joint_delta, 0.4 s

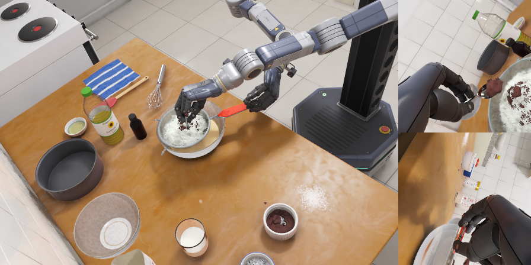R joints 18 74 -95 92 3 -57 9, 624 17 98, 85 -33 -41, 37 93 2, 22, tips 15 26 125, 21 64 125, 4 61 126, -12 57 122, -28 59 109. L joints -23 82 38 22 -20 -31 -42, 836 -24 181, 61 3 -80, -67 56 -48, 2, tips 15 -38 125, 24 -55 126, 6 -55 126, -10 -41 60, -22 -40 55. Torso joints 452. Camera 1116 610 928, -28 -58 -77, -77 61 -18

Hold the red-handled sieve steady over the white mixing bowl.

R500501500500501500500485t500504499i500499500m500498499r500500500l500500500 L479478487530565541295498t500494498i500504499m500503499r500500500l500500500
